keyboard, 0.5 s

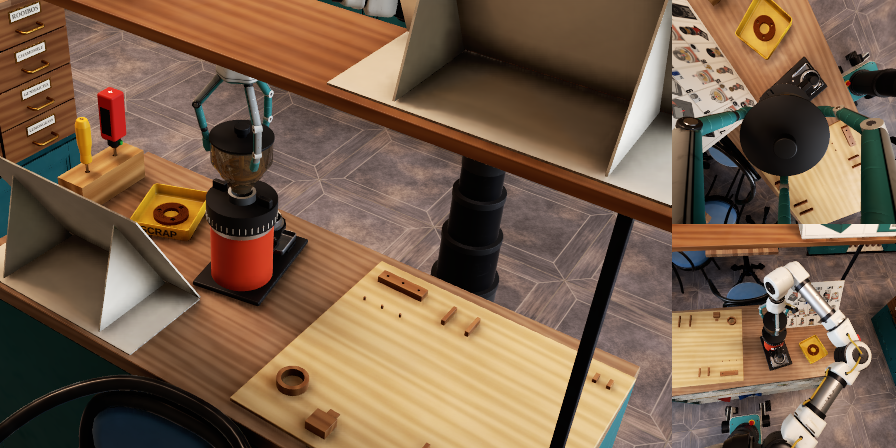R -117 856 1413, 0 100 0, 100 0 -8, 104, tips 0 -58 199, 51 30 199, -51 30 199. Base. Camera 1991, 4 58 81, 100 -6 0

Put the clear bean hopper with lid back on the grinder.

> d2 f6 x15
